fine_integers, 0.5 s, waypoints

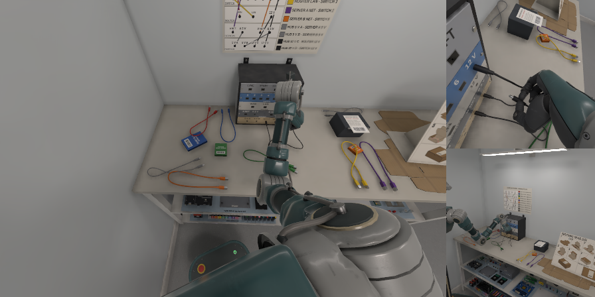R 485 -474 117, 37 7 -93, -48 -84 -25, 0, tips 18 36 107, 19 54 108, 7 46 63, -10 43 55, -22 42 51. Base. Camera 121 -31 633, 53 -21 -82, -37 -93 0
48488,-47449,11688,-28164,8040,-5131,0,1775,3570,10671,1904,5447,10839,653,4559,6252,-986,4308,5527,-2197,4204,5065,0,0,0

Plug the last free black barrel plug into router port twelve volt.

48462,-47409,11703,-28185,8052,-5159,65,1932,4682,10052,2066,4446,10235,653,4557,6261,-1018,4357,5555,-2154,4152,5105,3,10,9
